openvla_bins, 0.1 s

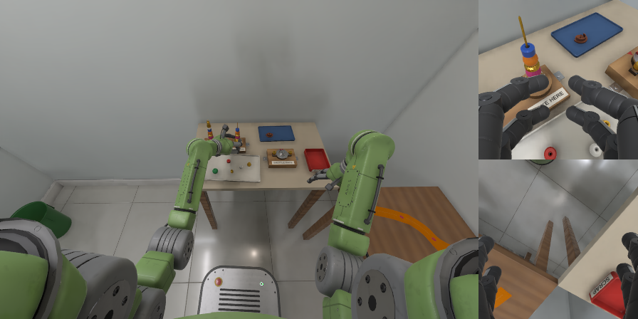R 329 120 649, -1 60 80, -60 -64 48, 126, tips 18 -74 147, 18 74 147, -18 74 147, -18 -74 147. L -20 -81 837, 48 -20 86, 81 47 -34, 19, tips 18 17 146, 18 -18 145, -18 -17 145, -18 17 145. Base. Camera 1527, 0 -59 -80

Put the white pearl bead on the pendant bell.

128 128 128 128 128 128 255 128 128 128 128 128 128 128 128 128 128 128 128 134 143 127 128 126 126 48 128 130 129 128 126 129 128 125 129 128 131 129 128 128 128
